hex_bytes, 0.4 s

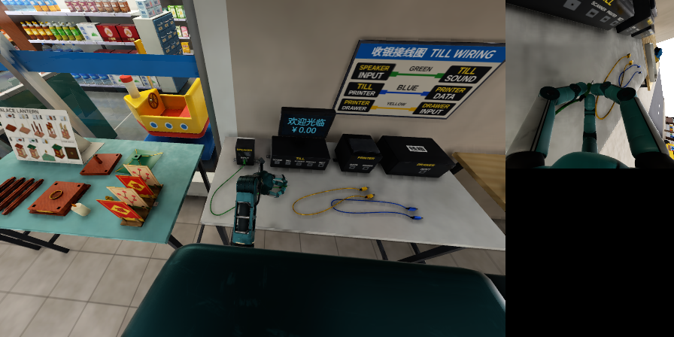R 132 616 421, 80 55 25, 52 -42 -74, 9, tips 0 -14 152, 9 5 150, -12 7 152. Base. Head -85 50. Camera 1488, 0 77 64, 100 0 0

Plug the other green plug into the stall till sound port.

9426C781AC69A6A45BFFF8008277F17E87EF7F38257F47ED800800800800800
